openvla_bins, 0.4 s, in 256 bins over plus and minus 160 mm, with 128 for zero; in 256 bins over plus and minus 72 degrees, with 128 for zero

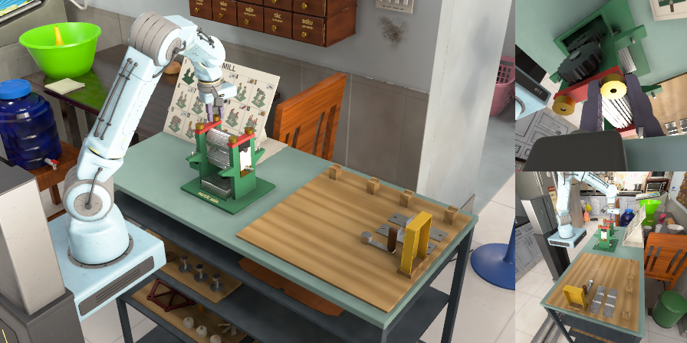R -134 -161 1707, 3 85 52, 85 -29 44, 25. Base. Camera 955, -3 -86 -52

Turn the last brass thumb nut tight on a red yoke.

127 124 135 130 199 171 0 128 128 128
